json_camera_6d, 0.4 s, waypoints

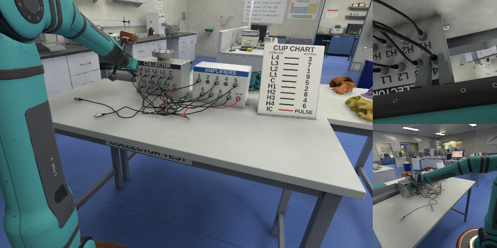R -247 -246 1081, 25 21 95, -94 -17 29, 13. Camera 364, 3 -90 -43
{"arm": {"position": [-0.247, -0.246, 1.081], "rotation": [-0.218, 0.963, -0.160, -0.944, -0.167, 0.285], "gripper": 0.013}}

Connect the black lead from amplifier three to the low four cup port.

{"arm": {"position": [-0.244, -0.252, 1.090], "rotation": [-0.219, 0.963, -0.160, -0.944, -0.167, 0.285], "gripper": 0.000}}
